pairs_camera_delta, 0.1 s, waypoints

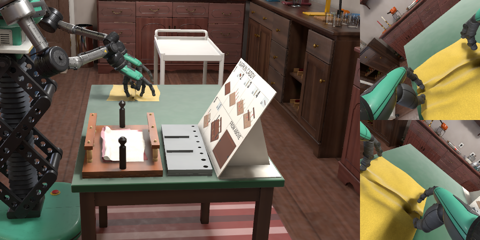R -198 -113 2094, -4 93 38, 99 0 12, 68, tips 12 22 124, 21 78 126, 4 132 118, -10 38 59, -21 37 55. L -215 -180 2279, -2 95 30, -99 2 -12, 47, tips 12 -32 124, 21 -57 126, 4 -131 118, -10 -38 58, -21 -37 55. Base. Camera 1406, 3 -94 -34

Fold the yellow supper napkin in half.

R: position x=+1 y=-3 z=-1 rotation rx=+0.0 ry=-0.2 rz=+0.6 thumb thumb_x=+0 thumb_y=+0 thumb_z=+0 index index_x=+0 index_y=+0 index_z=+0 middle middle_x=+0 middle_y=+0 middle_z=+0 ring ring_x=+0 ring_y=+0 ring_z=+0 little little_x=+1 little_y=+0 little_z=+0 | L: position x=+3 y=-3 z=-1 rotation rx=-0.2 ry=+0.1 rz=-0.6 grip=+1 thumb thumb_x=+0 thumb_y=+0 thumb_z=-1 index index_x=+0 index_y=+0 index_z=+0 middle middle_x=+0 middle_y=+0 middle_z=+0 ring ring_x=+0 ring_y=+0 ring_z=+1 little little_x=+1 little_y=+0 little_z=+0 | base forward=+0 left=+0 turn_left=+0.0
